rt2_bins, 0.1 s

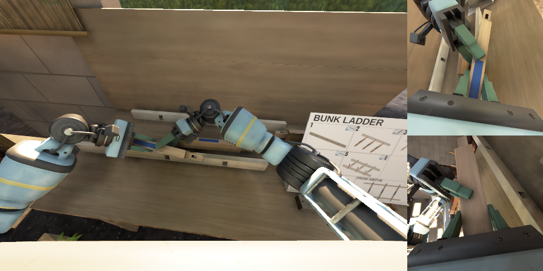R 478 142 146, -39 81 -43, 54 -17 -82, 56. L 482 189 150, 24 -73 -64, -79 24 -57, 26. Base. Head 0 48. Camera 183 0 532, 67 0 -74, 0 -100 0

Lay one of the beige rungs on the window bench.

0 128 128 128 128 128 128 66 128 128 128 128 128 128 255 128 128 128 128 128
